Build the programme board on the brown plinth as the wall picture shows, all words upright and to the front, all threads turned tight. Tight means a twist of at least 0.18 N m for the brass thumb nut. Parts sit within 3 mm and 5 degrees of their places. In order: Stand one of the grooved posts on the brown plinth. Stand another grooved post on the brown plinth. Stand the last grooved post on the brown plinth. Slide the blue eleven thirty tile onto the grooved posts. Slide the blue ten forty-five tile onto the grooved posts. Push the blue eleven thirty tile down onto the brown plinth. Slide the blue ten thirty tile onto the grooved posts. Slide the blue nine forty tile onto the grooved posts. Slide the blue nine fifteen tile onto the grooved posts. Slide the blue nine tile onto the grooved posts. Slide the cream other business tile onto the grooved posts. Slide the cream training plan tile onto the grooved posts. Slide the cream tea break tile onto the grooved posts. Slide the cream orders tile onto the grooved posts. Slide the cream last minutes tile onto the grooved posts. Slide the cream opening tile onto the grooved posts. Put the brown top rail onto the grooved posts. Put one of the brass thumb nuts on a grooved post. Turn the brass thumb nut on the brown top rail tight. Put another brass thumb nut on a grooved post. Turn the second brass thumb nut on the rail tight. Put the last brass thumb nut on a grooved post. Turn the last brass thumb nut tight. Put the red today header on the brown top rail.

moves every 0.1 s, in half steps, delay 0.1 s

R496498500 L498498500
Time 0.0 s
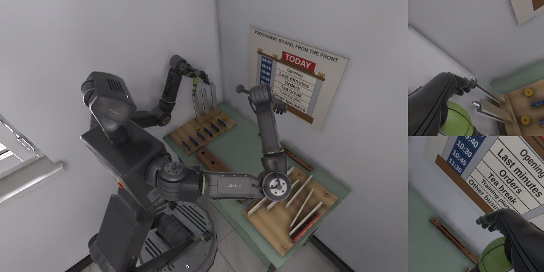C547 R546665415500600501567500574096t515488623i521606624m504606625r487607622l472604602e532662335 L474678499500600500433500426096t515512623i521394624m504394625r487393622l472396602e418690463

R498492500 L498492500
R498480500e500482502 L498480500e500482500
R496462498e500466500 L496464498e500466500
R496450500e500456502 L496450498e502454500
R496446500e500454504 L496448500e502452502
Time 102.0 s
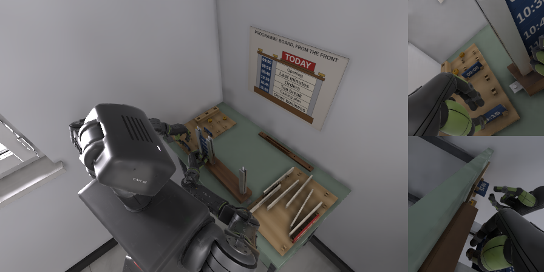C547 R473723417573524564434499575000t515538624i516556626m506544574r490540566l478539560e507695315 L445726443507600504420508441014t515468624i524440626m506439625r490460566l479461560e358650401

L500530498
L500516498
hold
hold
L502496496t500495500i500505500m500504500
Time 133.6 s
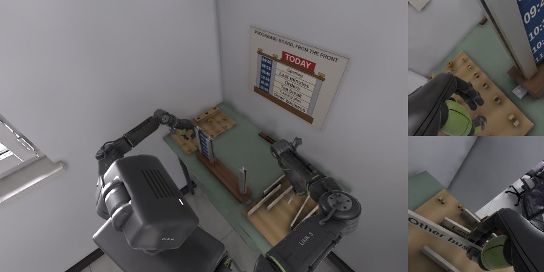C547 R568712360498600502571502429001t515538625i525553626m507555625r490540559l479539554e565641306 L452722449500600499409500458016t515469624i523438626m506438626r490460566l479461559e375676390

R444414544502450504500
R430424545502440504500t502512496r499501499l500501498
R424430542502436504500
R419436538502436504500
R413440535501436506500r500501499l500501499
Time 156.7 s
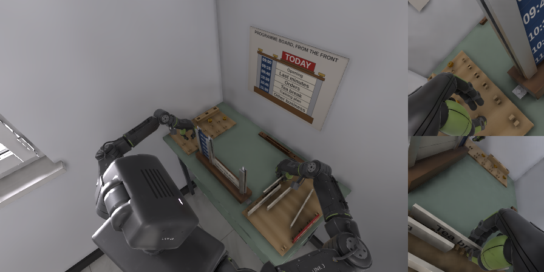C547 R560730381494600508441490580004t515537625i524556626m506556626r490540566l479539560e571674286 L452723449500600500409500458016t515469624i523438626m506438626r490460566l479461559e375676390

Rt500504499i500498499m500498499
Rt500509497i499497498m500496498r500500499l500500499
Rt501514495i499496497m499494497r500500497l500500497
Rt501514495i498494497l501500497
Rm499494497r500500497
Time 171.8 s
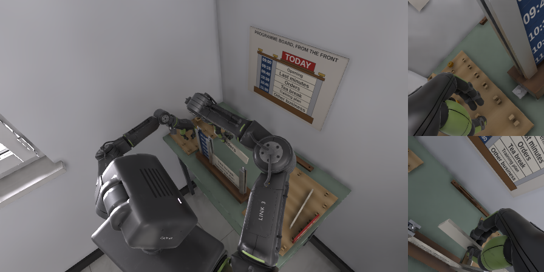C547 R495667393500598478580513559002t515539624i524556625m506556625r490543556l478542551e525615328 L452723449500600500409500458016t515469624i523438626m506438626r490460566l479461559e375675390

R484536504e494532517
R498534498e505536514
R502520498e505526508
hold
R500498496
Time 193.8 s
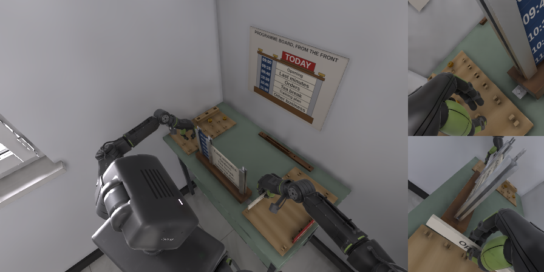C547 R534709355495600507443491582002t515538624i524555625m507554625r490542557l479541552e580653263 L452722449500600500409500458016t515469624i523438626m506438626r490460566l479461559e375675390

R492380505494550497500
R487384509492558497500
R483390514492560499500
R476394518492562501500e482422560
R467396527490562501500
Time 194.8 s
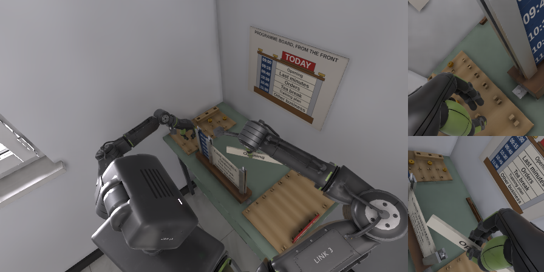C547 R514658373496600493549508587002t515538624i524555625m507554625r490543556l478542551e560614301 L452723449500600500409500458016t515469624i523438626m506438626r490460566l479461559e375675390

R424500570494558505500
R434516561496546504500
R447532549498534502500
R467552531500522502500
R481564516500514502500
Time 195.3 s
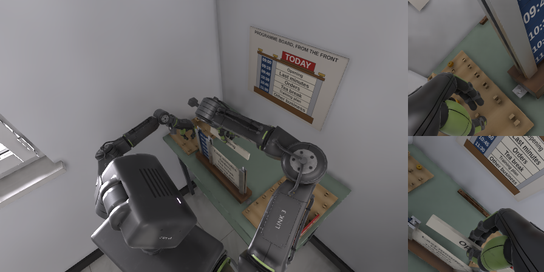C547 R498663388491599492577513562002t515538624i524555625m507554625r490543556l478542551e537614321 L452723449500600500409500458016t515469624i523438626m506438626r490460566l479461559e375675390

R492556505
R498540498e504538516
R500520496e505530512
hold
hold
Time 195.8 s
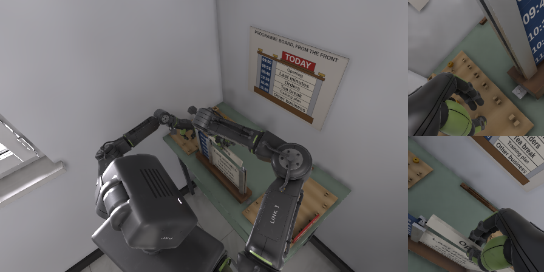C547 R496674389489599492580513559002t515538624i524555625m507554625r490543556l478542551e538621325 L452722449500600500409500458016t515469624i523438626m506438626r490460566l479461559e375675390

hold
R502502498498498500500
R502506498496498498500
R500510498496498498500
R500510498496498498500
R502508498
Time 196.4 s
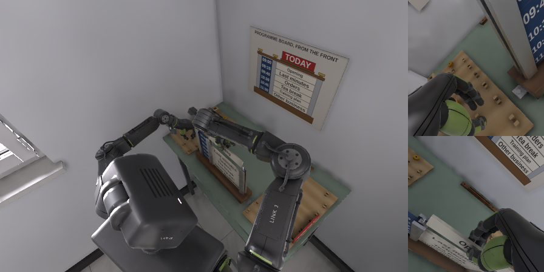C547 R496677390491599489579514560002t515538624i524555625m507554625r490543556l478542551e537622326 L452723449500600500409500458016t515469624i523438626m506438626r490460566l479461559e375675390

R502504498
R500502500500502500500
R500502502
R500502500502502502500
R502500498
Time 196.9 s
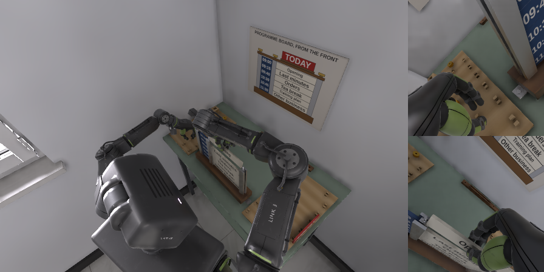C547 R496678390490599489580515559002t515538624i524555625m507554625r490543556l478542551e537623326 L452723449500600500409500458016t515469624i523438626m506438626r490460566l479461559e375675390

R502500496502498500500
R502500496504496498500
R499500494509498491500
R495500492514500483500e490500505
R493504491516500480500e487510511
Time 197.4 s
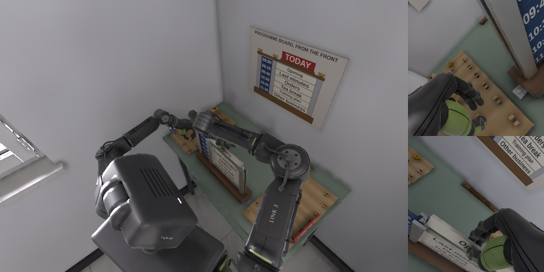C547 R496679390497600495579505561002t515538624i524555625m507554625r490543556l478542551e537623326 L452723449500600500409500458016t515469624i523438626m506438626r490460566l479461559e375675390

R493508491514500481500e485510512
R495510492511500487500
R497512494505500493500
hold
hold
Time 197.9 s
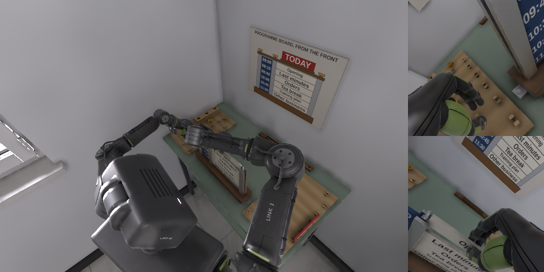C547 R496682389507600503579492560002t515538624i524555625m507554625r490543556l478542551e535625328 L452723449500600500409500458016t515469624i523438626m506438626r490460566l479461559e375675390

hold
R500506498t502511497i498493498m499495498
R500512496e499522508
R500516496e501526508
R502514496e501526508
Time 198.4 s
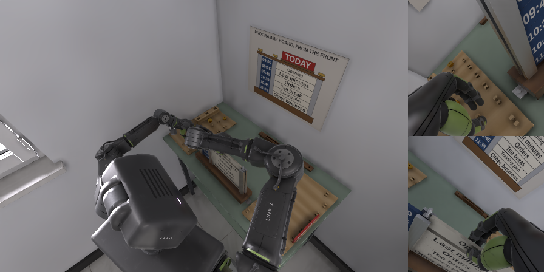C547 R495684389507600503579492560002t515538625i524554626m507554626r490543556l478542551e535628329 L452723449500600500409500458016t515469624i523438626m506438626r490460566l479461559e375676390

R502508496500500498500
hold
R500498498500500500500
hold
Rt501509497i499495498m500496498
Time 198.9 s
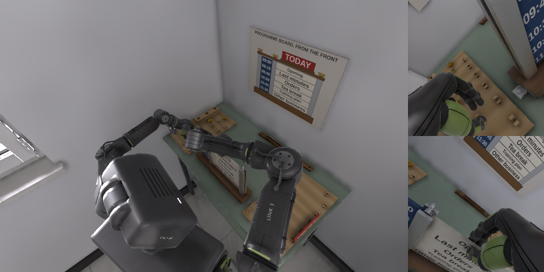C547 R496686389508600503579492560002t515538625i524554626m507554626r490543556l478542551e535630329 L452723449500600500409500458016t515469624i523438626m506438626r490460566l479461559e375675390

Rt500503499i500498499m500499499
Rt500499500i500501500m500501500
Rt500497500i500503500m500503500
Rt500495500i500505500m500505500
Rt500493500i500508500m500507500r500500503l500498504
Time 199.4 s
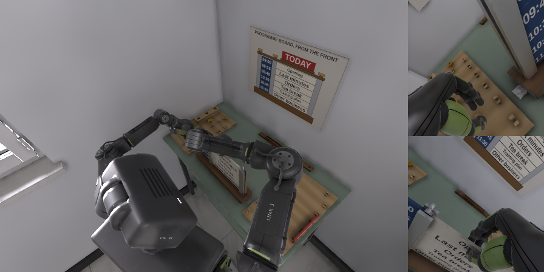C547 R496686389508600503579492560008t515534625i524557626m507558626r490543556l478542551e535630329 L452723449500600500409500458016t515469624i523438626m506438626r490460566l479461559e375675390

Rt500496500i500506500r500499504l500499503
Rt500499500i500503500r500498507l501498506
R500496496r500499504l500500503
R502482496i500499500r500500504l500500503
R502466498r500500502l500500502
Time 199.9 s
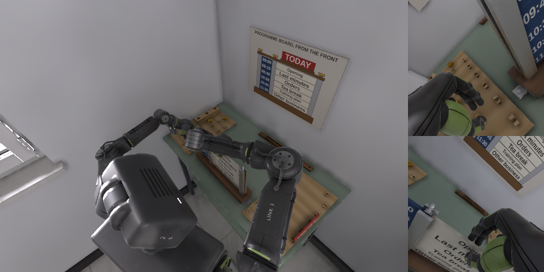C547 R496684389508600503579492560017t515531625i524563626m507563626r490541563l478540557e536629329 L452723449500600500409500458016t515469624i523438626m506438626r490460566l479461559e375675390

R510458499r500500502
R524460502t500495500i500505500m500505500r500500502
R551476509t500493500i500508500m500507500l501500501
R576496515r500499501
R600518518502500498500
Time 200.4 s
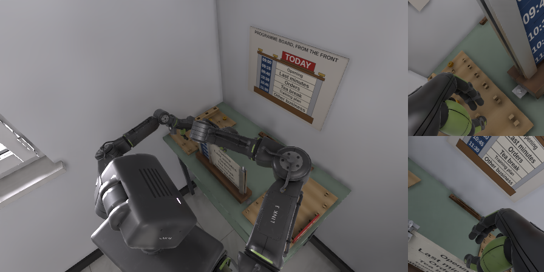C547 R506677391508600503579492560029t515525625i524569626m507569626r490541566l479540559e542627325 L452723449500600500409500458016t515469624i523438626m506438626r490460566l479461559e375675390

R612532519504502496500l500499501e551518469
R614542519507502493500e547522469
R612546519511504489500e542530474
R608552519513504487500e534538481
R604558520511504487500e528540483
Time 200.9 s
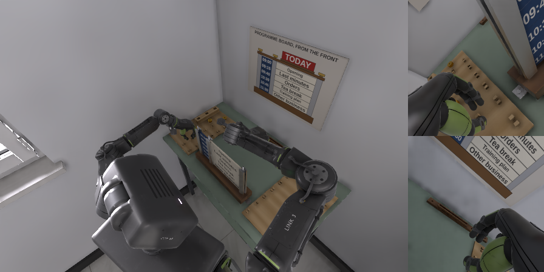C547 R540691399516598510580481557031t515524625i524570626m507570626r490540566l479539560e554634317 L452722449500600500409500458016t515469624i523438626m506438626r490460566l479461559e375675390

R590562517509502491500e521538488
R574560513507502493500
R547548507
R522536502
R506518499
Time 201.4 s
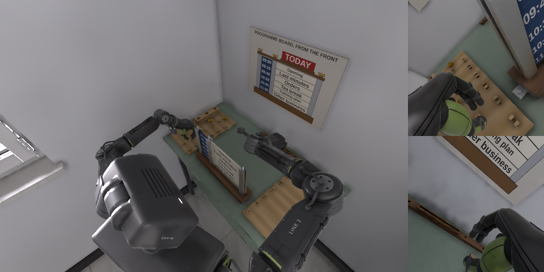C547 R554704402520597513580476555031t515524625i524570626m507570626r490540566l479539560e558643315 L452723449500600500409500458016t515469624i523438626m506438626r490460566l479461559e375675390

hold
hold
hold
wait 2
R500488498e498488502 L500488498e502492502
R500472496e498472502 L500472498e502476500
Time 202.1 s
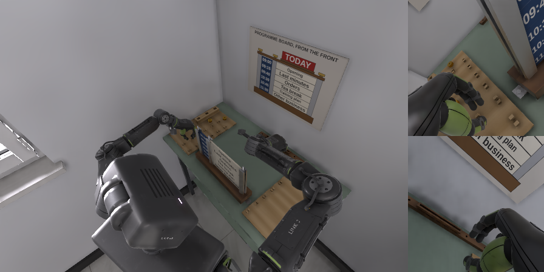C547 R554703402521597513580475555031t515524625i524570626m507570626r490540566l479539560e558643315 L452721449500600499409500458016t515469624i523438626m506438626r490460566l479461559e375675390

R500456496e498458502 L500456498e502460500
R502448498e500454500 L502446496e502454502
R502446498e500454500 L502444496e502456502
R500450496e500456500 L500448498e502458502
R500456496e498460502 L500456498e502460502
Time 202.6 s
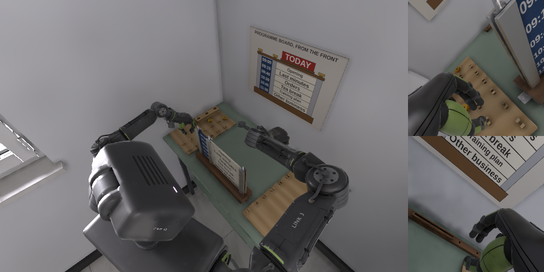C547 R554691402521597513580475555031t515524625i524570626m507570626r490540566l479539560e558630314 L452709449500600500409500458016t515469624i523438626m506438626r490460566l479461559e375663390

R502462498e498464502 L500462498e502464500
R502472498e498470504 L502472496e504466500
Re496482504
R500498496
hold
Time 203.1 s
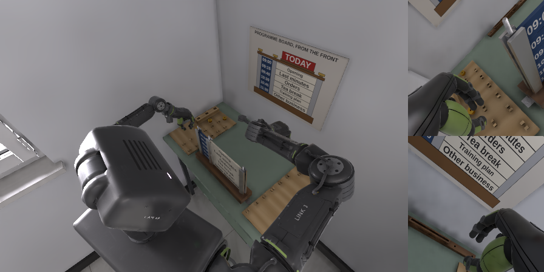C547 R554686402520597513580476555031t515524625i524570626m507570626r490540566l479539560e558623315 L452704449500600499409500458016t515469624i523438626m506438626r490460566l479461559e375656390

hold
hold
L500494498 B501500500
B509502504
B521506509
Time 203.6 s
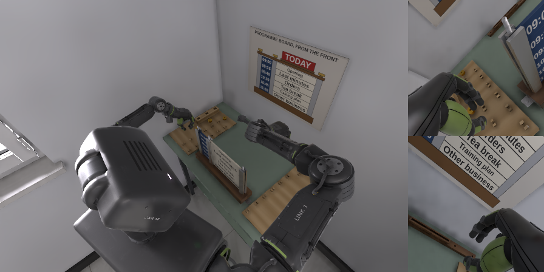C547 R554685403521597514580475555031t515524625i524570626m507570626r490540566l479539560e558623316 L451703450500600500409500458016t515469624i523438626m506438626r490460566l479461559e375656391

B530508513
B533509514
B528507512
B515504506
hold
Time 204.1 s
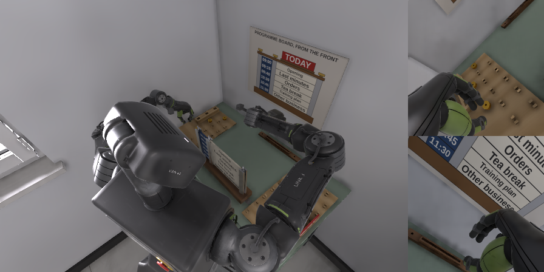C547 R554687423520597513577476559031t515524625i524570626m507570626r490540566l479539560e562623335 L450704466500600499411500454016t515469624i523438626m506438626r490460566l479461559e376656401

hold
hold
hold
hold
hold
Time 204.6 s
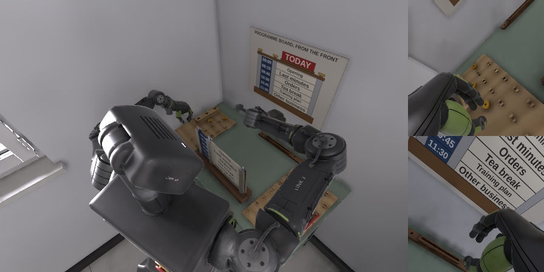C547 R554686421520597514577476559031t515524625i524570626m507570626r490540566l479539560e562624334 L450704464500600499411500454016t515469624i523438626m506438626r490460566l479461559e376656401

hold
hold
hold
R506510497
R517528504
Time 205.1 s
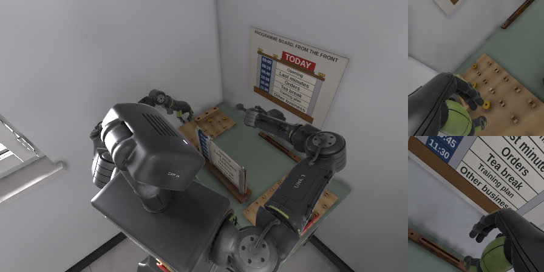C547 R555687421520597514577476559031t515524625i524570626m507570626r490540566l479539560e562624334 L450703464500600500411500454016t515469624i523438626m506438626r490460566l479461559e376656401

R531552507502500498500
R545570510
R561590512504502498500e492554505
R568598513506502495500e486562505
R557598510506502495500e480568506
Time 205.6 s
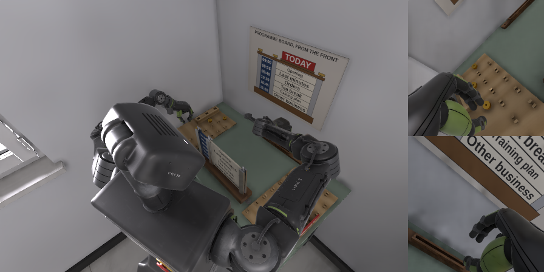C547 R567707425522596516577473557031t515524625i524570626m507570626r490540566l479539560e561637335 L450703464500600500411500454016t515469624i523438626m506438626r490460566l479461559e376656401

R541592506506500497500e477568508
R520568502504500498500e475550511
R506546497
R500520498
hold
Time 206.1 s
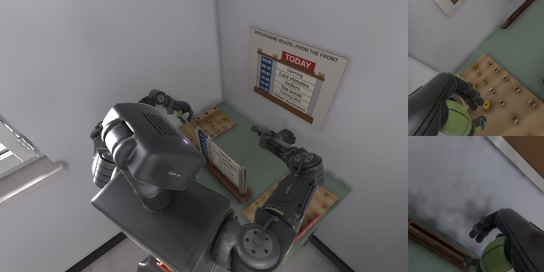C547 R573724426524596518577470556031t515524625i524570626m507570626r490540566l479539560e556648336 L450703464500600500411500454016t515469624i523438626m506438626r490460566l479461559e376656401

hold
R500498498
hold
R500500498
R500508498
R500520498
R500530498
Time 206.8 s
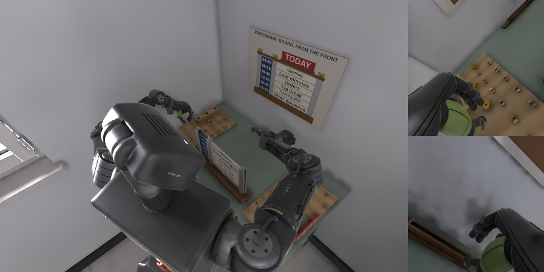C547 R573727426524595518577470556031t515524625i524570626m507570626r490540566l479539560e555650337 L450703464500600500411500454016t515469624i523438626m506438626r490460566l479461559e376656401

R500534498
R500528498
R500518498
hold
hold
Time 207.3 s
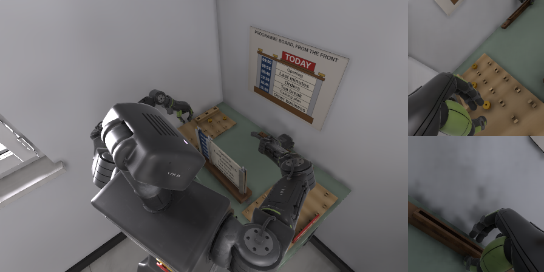C547 R573733427524595518577470556030t515525624i524570626m507570626r490540566l479539560e551655338 L450703464500600500411500454016t515469624i523438626m506438626r490460566l479461559e376656401

Rt500498500
Rt500505500i500494500m500494500
hold
Ri500494499m500494499
R502502496500500498500t500501500i500493499m499493499
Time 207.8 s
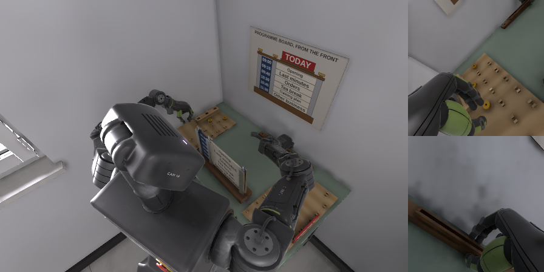C547 R573733427523596518577470556021t515529624i524565626m507565626r490540566l479539560e551655338 L450703464500600500411500454016t515469624i523438626m506438626r490460566l479461559e376656401

Rt501504499i500497499m499497499
Rt501512496i499494498m499494497r500501498l500501498
Rt502521493i498491497m500492496r500500497l501500497
Rt502521493i498490497m500490496r500500497l501501497
Rr500500497l501501497
